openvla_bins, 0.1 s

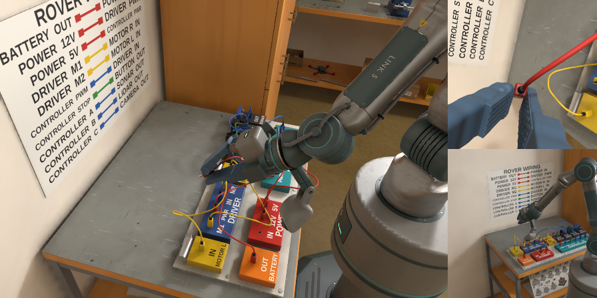R -26 55 689, -79 29 54, 53 76 38, 11. Base. Camera 726, 5 -76 -65

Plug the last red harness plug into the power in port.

143 131 133 147 123 109 0 128 128 128
